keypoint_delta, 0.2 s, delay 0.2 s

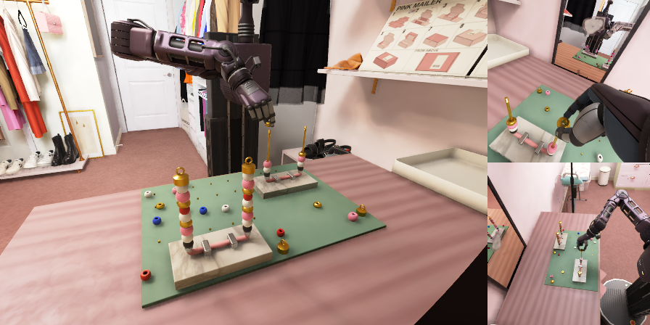R 69 154 611, 38 91 16, 40 0 -92, 9, tips 13 23 105, 13 52 105, 5 37 53, -9 36 48, -19 35 43. Base. Camera 370, 0 41 91, 100 -1 0

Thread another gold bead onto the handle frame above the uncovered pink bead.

R500500500504500492497500508t500505499i501496499m500500503r500499502l501499502 B500500500
